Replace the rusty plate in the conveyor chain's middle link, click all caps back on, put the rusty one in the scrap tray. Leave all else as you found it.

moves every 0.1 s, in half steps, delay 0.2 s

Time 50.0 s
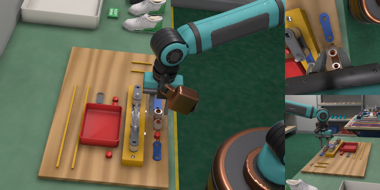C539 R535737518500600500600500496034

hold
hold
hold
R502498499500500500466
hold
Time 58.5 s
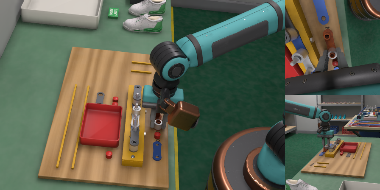C539 R535738507500600500600500496023

R500450500
R492436498
R481424495
R460424486
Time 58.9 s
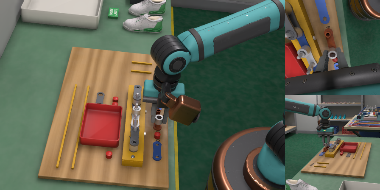C539 R535731506499600500600501496023

R441436481
R425460474
R423482475
R440502479
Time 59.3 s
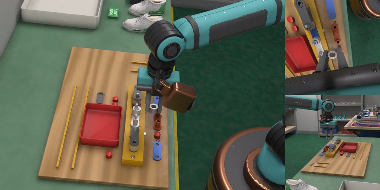C539 R528721504500600500600500496023

R463510487
R483508494
hold
hold
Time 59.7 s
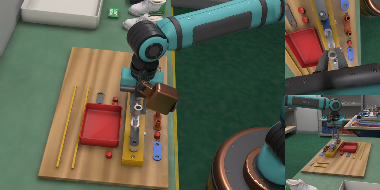C539 R518721501500600500600500496023

hold
R503512501
R503526501
R503532501
R501528502
